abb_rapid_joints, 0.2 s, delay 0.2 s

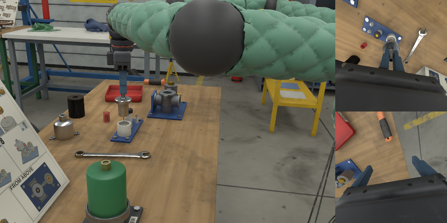R joints 99 56 -95 96 -85 91 -140, 822 -378 162, 0 0 -100, 0 -100 0, 110. L joints 102 43 -100 99 97 -87 -102, 811 201 159, 0 1 -100, -39 92 0, 11. Torso joints 565. Camera 399 1098 467, 27 -89 -36, -95 -30 2
T_ROB_R: MoveAbsJ [98.5,55.6,-94.8,95.5,-85.4,91.4,-140.2], vmax, fine, tool0;
T_ROB_R: g_MoveTo 110.0;
T_ROB_L: MoveAbsJ [101.8,43.4,-99.6,99.2,97.4,-87.0,-101.9], vmax, fine, tool0;
T_ROB_L: g_MoveTo 10.9;
Set_torso [564.5];

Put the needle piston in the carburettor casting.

T_ROB_R: MoveAbsJ [98.5,55.6,-94.8,95.5,-85.3,91.5,-140.2], vmax, fine, tool0;
T_ROB_L: MoveAbsJ [104.1,39.4,-97.4,99.9,100.2,-89.6,-100.2], vmax, fine, tool0;
T_ROB_L: g_MoveTo 0.3;
Set_torso [563.3];
